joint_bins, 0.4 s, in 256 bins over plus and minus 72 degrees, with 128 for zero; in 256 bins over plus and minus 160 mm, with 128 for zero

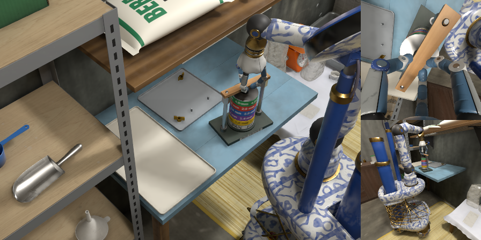R joints -32 -15 5 107 -1 84 -145, 303 180 968, 7 -1 -100, -100 -3 -7, 24, tips 0 -25 147, 13 12 144, -13 12 143. Torso joints 299. Base. Camera -617 952 2091, 59 -33 -74, -49 -87 0

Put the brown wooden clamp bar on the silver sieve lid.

128 128 128 129 128 127 128 45 128 117 132 131 134 130 125 135 130 128 128 128 128
